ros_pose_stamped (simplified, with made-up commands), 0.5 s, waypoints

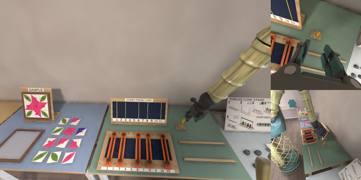R 582 -484 222, 30 -6 -95, -21 -98 -1, 46. Base. Camera 137 -16 833, 80 -14 -59, -17 -99 0
pose: {position: {x: 0.5818, y: -0.4841, z: 0.2219}, orientation: {x: 0.983, y: -0.106, z: 0.152, w: 0.012}}
gripper: {position: 0.0458}
base: {forward: 0.0000, left: 0.0000, turn_left: 0.000}

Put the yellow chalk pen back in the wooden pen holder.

finished: true
